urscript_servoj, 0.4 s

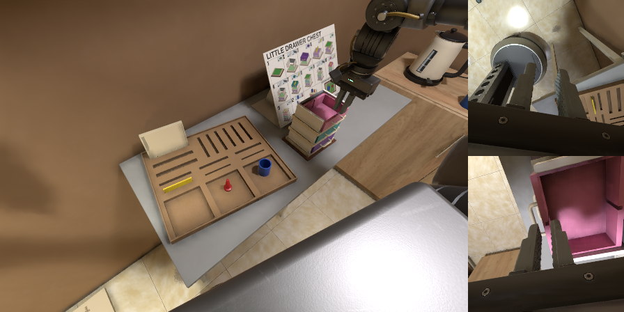R joints 128 66 -135 95 -79 14 12, 452 -557 206, 0 1 -100, 98 21 1, 13. L joints 151 52 -134 125 -77 32 -147, 399 384 347, 0 0 -100, 87 -50 0, 26. Torso joints 823. Base. Camera 118 -32 641, 55 -26 -79, -42 -91 0
servoj([2.2286, 1.1594, -2.3549, 1.6577, -1.3746, 0.2359, 0.2110]) # right
rq_move(224) # right
servoj([2.6321, 0.9053, -2.3361, 2.1845, -1.3513, 0.5601, -2.5656]) # left
rq_move(195) # left
set_torso([0.823])
set_base([0.000, 0.000, 0.0000])

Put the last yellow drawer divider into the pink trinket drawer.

servoj([2.1975, 1.0638, -2.2812, 1.8265, -1.3588, 0.2469, 0.4866]) # right
rq_move(203) # right
servoj([2.6302, 0.9074, -2.3373, 2.1852, -1.3504, 0.5569, -2.5662]) # left
set_torso([0.824])
